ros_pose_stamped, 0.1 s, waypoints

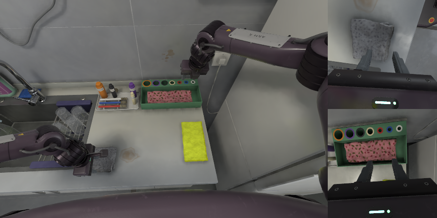R 671 -150 227, 35 7 -93, 1 -100 -7, 45. L 321 286 75, 8 0 -100, -100 -1 -8, 48. Base. Camera 127 -2 767, 56 -3 -83, -5 -100 0
right_pose: {position: {x: 0.6708, y: -0.1500, z: 0.2272}, orientation: {x: -0.983, y: 0.001, z: -0.178, w: 0.034}}
right_gripper: {position: 0.0447}
left_pose: {position: {x: 0.3209, y: 0.2862, z: 0.0752}, orientation: {x: -0.711, y: 0.702, z: -0.030, w: 0.030}}
left_gripper: {position: 0.0479}
base: {forward: 0.0000, left: 0.0000, turn_left: 0.000}

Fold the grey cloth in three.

right_pose: {position: {x: 0.6709, y: -0.1505, z: 0.2268}, orientation: {x: -0.983, y: 0.001, z: -0.178, w: 0.035}}
left_pose: {position: {x: 0.3190, y: 0.2868, z: 0.0727}, orientation: {x: -0.710, y: 0.702, z: -0.032, w: 0.030}}
base: {forward: 0.0000, left: 0.0001, turn_left: -0.001}
